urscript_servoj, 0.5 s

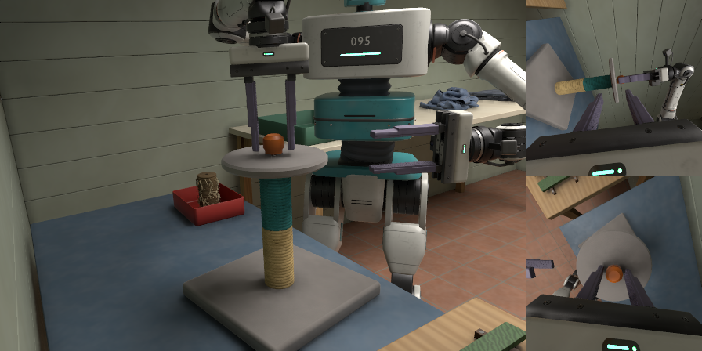R joints 104 9 -97 49 -76 95 -158, 592 -95 308, 0 1 -100, 31 -95 -1, 50. L joints 22 50 -36 105 137 -30 6, 510 78 278, 43 -90 0, 0 0 100, 54. Torso joints 359. Base. Camera 1274 136 461, -90 -33 -28, -33 94 -5
servoj([1.8107, 0.1633, -1.6934, 0.8598, -1.3312, 1.6595, -2.7606]) # right
rq_move(155) # right
servoj([0.3852, 0.8645, -0.6271, 1.8371, 2.3970, -0.5268, 0.1044]) # left
rq_move(148) # left
set_torso([0.359])
set_base([0.000, 0.000, 0.0000])

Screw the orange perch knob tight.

servoj([1.8115, 0.1553, -1.6968, 0.8507, -1.3329, 1.6653, -2.7630]) # right
rq_move(207) # right
set_base([0.000, 0.000, 0.0001])
